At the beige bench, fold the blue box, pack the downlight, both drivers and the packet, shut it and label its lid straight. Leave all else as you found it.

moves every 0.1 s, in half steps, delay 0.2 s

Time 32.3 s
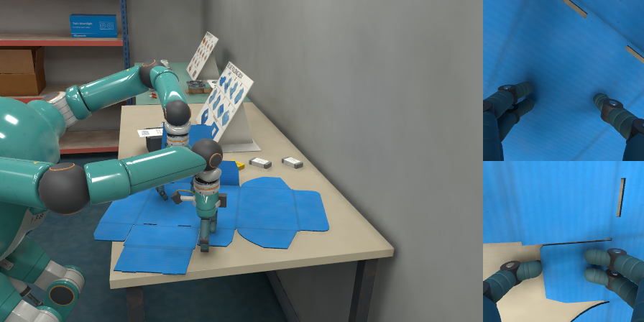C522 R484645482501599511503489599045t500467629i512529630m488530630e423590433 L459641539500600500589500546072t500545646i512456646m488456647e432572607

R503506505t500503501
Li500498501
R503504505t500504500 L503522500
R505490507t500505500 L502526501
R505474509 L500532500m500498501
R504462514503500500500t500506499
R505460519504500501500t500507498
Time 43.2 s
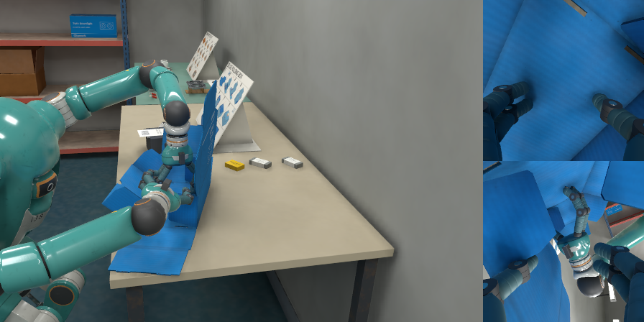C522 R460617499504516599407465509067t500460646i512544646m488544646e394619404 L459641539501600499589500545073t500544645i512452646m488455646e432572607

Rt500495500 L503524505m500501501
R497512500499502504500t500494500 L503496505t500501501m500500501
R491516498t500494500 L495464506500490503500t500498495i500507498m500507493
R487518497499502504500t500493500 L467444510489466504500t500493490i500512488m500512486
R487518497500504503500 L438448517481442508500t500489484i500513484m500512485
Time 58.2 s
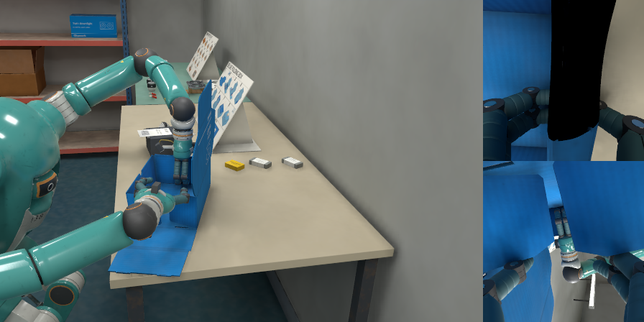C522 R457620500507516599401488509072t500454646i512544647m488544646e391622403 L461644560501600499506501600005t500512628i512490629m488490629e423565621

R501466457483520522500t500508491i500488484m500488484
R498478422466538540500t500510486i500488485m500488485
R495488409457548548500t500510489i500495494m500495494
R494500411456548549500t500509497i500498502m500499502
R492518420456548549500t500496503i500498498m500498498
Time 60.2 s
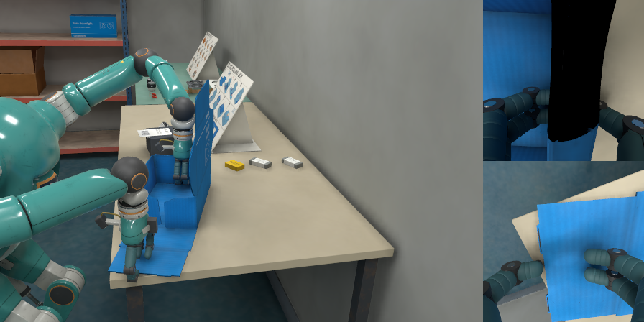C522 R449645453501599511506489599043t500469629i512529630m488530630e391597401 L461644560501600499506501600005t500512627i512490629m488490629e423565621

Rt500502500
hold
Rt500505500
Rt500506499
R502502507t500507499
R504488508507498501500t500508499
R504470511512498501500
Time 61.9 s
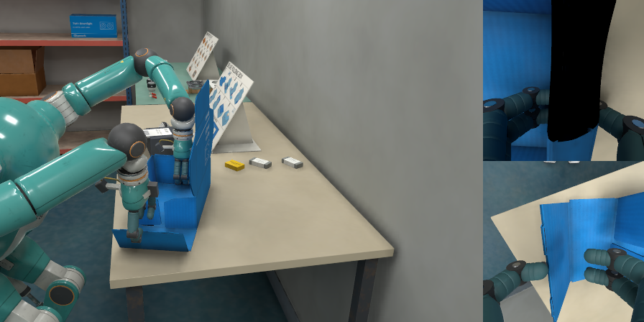C522 R450626462502596529506471596035t500477625i512529630m488530630e393594402 L461644560501600499506501600005t500512627i512490629m488490629e423565621

R509530441507500501500t500495503e455488480
R513558444t500492502
R519572469
R521566493
R513540503t500498500
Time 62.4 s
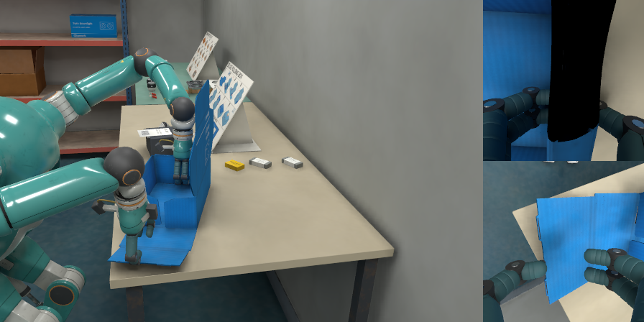C522 R453638451502594534506466594042t500471629i512529630m488530630e385594399 L461644560501600499506501600005t500512627i512490629m488490629e423565621

R506514502
hold
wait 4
R504500498
hold
hold
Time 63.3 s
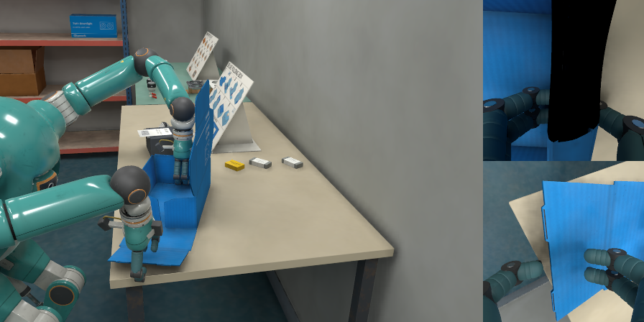C522 R454641451502594534506466594043t500470629i512529630m488530630e386596399 L461644560501600499506501600005t500512627i512490629m488490629e423565621

hold
R503508510
R502514520
R506510535
R507500546
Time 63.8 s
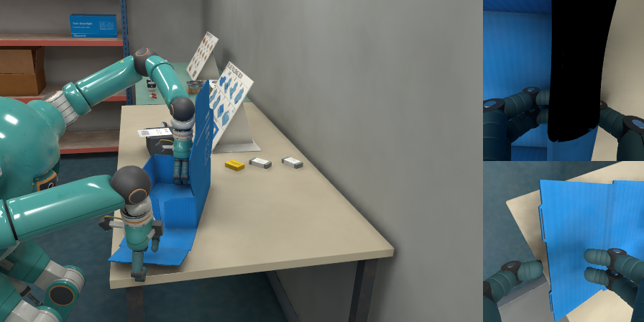C522 R454642453502594534506466594043t500470629i512529630m488530630e387596399 L461644560501600499506501600005t500512627i512490629m488490629e423565621

R505478539
R504454524501500498500
R506434522508500499500
R506426525514500501500
R505424532514500501500
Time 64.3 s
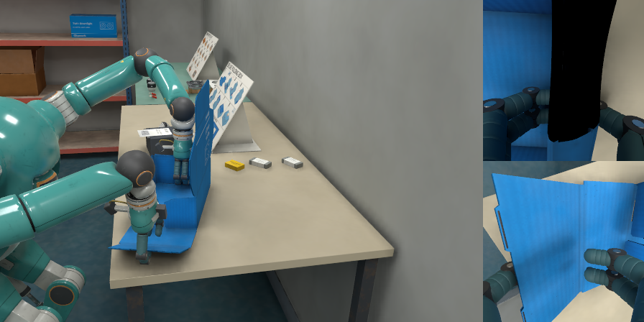C522 R454633462503593536506464593043t500469629i512529630m488530630e392596402 L461644560501600499506501600005t500512627i512490629m488490629e423565621

R506426541511500499500
R508432552511500499500
R507438559510500500500
R508446565508500499500t500501500
R510454569508500499500
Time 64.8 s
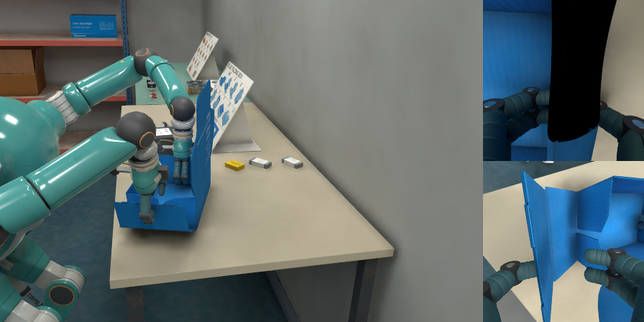C522 R455613474503589546505453588044t500469629i512529630m488530630e400594407 L461644560501600499506501600005t500512627i512490629m488490629e423565621

R509462576510500500500
R508470580510500500500t500501500
R509480583508500499500
R509488583508500499500
R509498586510500500500
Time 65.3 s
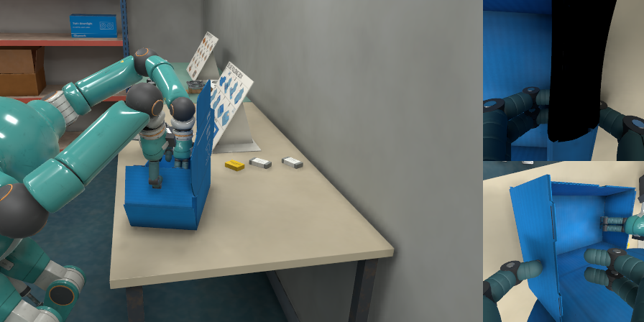C522 R457602498504584554505446584044t500469630i512529630m488530630e412592417 L461644560501600499506501600005t500512627i512490629m488490629e423565621

R507506572t500501500
R503506502497500500500
R498500425487500500500
R497508388487502500500
R496524385492500501500
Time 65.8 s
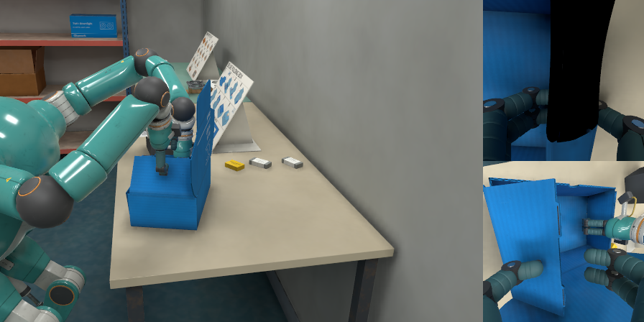C522 R457602498504586552505448585043t500470630i512529630m488530630e415592421 L461644560501600499506501600005t500512627i512490629m488490629e423565621

R497542391
R496546395502500501500
R495518397510500500500
R496482395518500499500t500499500
R496472395523500500500
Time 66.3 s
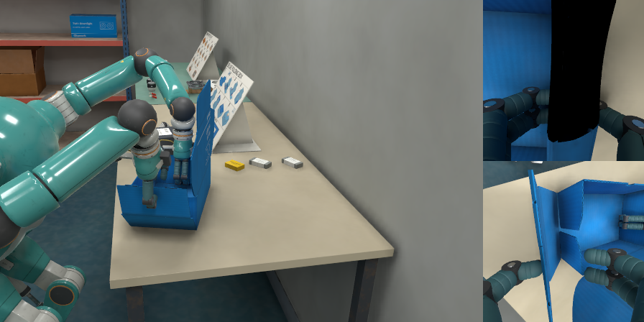C522 R455610471504585553505447585043t500470630i512529630m488530630e397594405 L461644560501600499506501600005t500512627i512490629m488490629e423565621

R497484394524500501500
R496510395524500501500e442486477
R496536405521500499500
R499558446514500498500
R501576488
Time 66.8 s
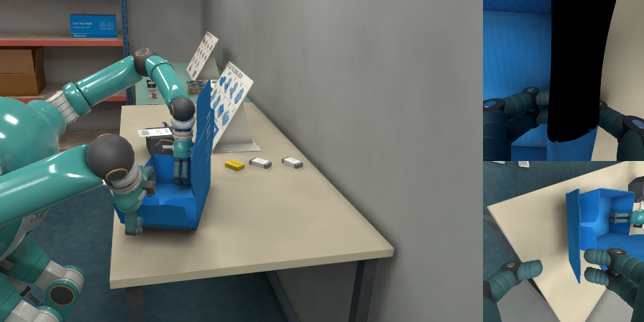C522 R453608443505571570504430571044t500469630i512529630m488530630e380590397 L461644560501600499506501600005t500512627i512490629m488490629e423565621

R501584511494500501500
R502584517489500501500
R504582521486500502500
R504574521486500502500
R502546514490500500500
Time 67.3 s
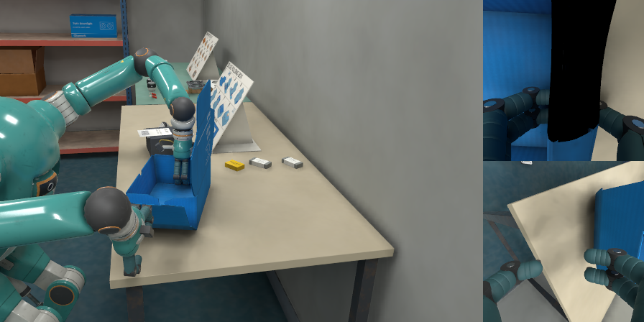C522 R453629445505574567505432574044t500469630i512529630m488530630e377593396 L461644560501600499506501600005t500512627i512490629m488490629e423565621

hold
R503502500
hold
R503502505499500502500
R506502538493500502500
R508500570492500501500
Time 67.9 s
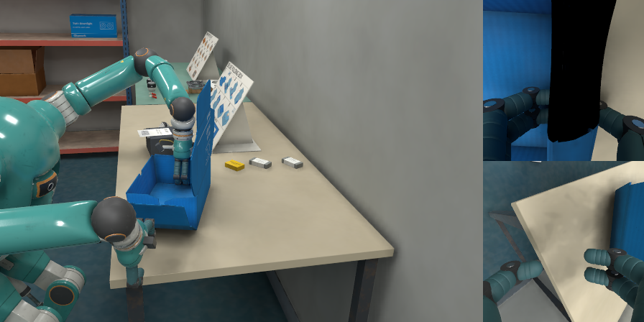C522 R453635446505577564505436577044t500469630i512529630m488530630e378594396 L461644560501600499506501600005t500512627i512490629m488490629e423565621

R508484580512500497500
R506468576535500497500
R506458573542500498500
R509454576540500498500
R509460576526500500500
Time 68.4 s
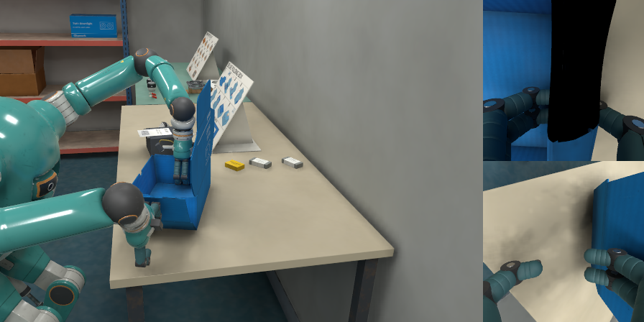C522 R454630465505568573504427568044t500469630i512529630m488530630e382598397 L461644560501600499506501600005t500512627i512490629m488490629e423565621

R510468581513500500500
R509482586498500499500
R509500586484500500500m500500501
R508512580473500502500
R507522566462500503500
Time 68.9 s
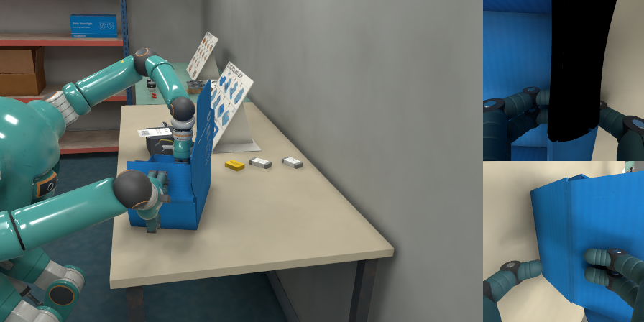C522 R456621487505558581503419558044t500469630i512529630m488530630e393603402 L461644560501600499506501600005t500512627i512490629m488490629e423565621

R505526542452500503500i500501501
R504530521443500504500t500501500
R503530505443500504500t500504499i500498500m500498500
R504528501446500504500t500505499m500496499
R504532498453502504500
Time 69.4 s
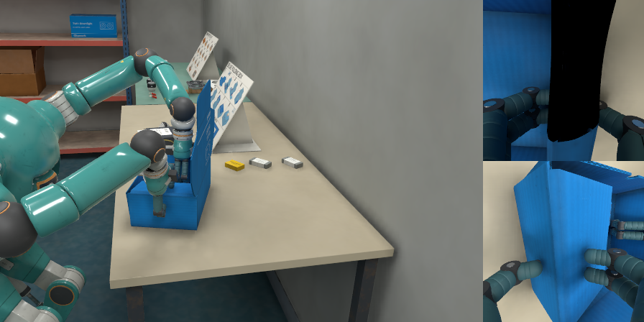C522 R457628499503588547505453588043t500470629i512530630m488530631e410597415 L461644560501600499506501600005t500512627i512490629m488490629e423565621

R502538497460502502500i500498500
R504542495468500502500i500498500
R504542495473500502500t500501500
R502538497476500501500t500501500i500498500m500498500
R500532497480500502500t500502499i500497499m500497500
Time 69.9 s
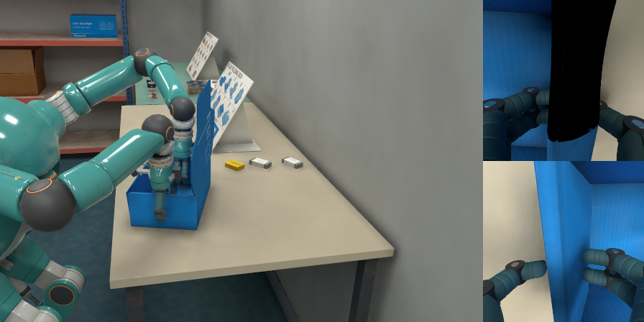C522 R457638497501599513507487599036t500474629i512527630m488527630e420595426 L461644560501600499506501600005t500512627i512490629m488490629e423565621

R502522497489500501500t500503499m500497500
R504514495494500501500t500503499i500497499m500496499
R502506494500500500500t500503500i500497500m500496500
R502502494504500501500t500503500i500496500m500496500
R502500494507500501500t500503499i500496500m500496500
